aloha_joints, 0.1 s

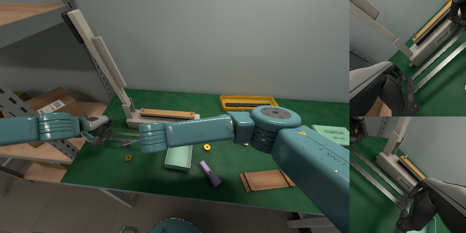R joints 79 0 -95 101 34 -98 102, 435 73 45, 0 0 -100, 100 -5 0, 21, tips 17 21 107, 17 71 108, 6 44 68. L joints 103 73 -121 128 35 -52 75, 449 297 45, 0 0 -100, -100 6 0, 21, tips 16 -21 107, 17 -71 108, 6 -43 69. Torso joints 280. Base. Camera 157 4 513, 66 3 -75, 5 -100 0
[1.791, 1.268, -2.115, 2.233, 0.603, -0.899, 1.312, 0.22, 0.016, -0.021, 0.107, 0.017, -0.071, 0.108, 0.006, -0.043, 0.069, 1.378, 0.009, -1.656, 1.756, 0.589, -1.704, 1.784, 0.22, 0.017, 0.021, 0.107, 0.017, 0.071, 0.108, 0.006, 0.044, 0.068, 0.280, 0.000, 0.000, 0.000]

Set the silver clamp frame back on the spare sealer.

[1.903, 1.280, -2.073, 2.300, 0.756, -0.995, 1.245, 0.07, 0.017, -0.028, 0.104, 0.019, -0.063, 0.105, 0.006, -0.044, 0.067, 1.445, 0.042, -1.579, 1.842, 0.669, -1.781, 1.763, 0.07, 0.017, 0.028, 0.105, 0.018, 0.063, 0.105, 0.006, 0.044, 0.067, 0.281, 0.000, 0.000, 0.000]
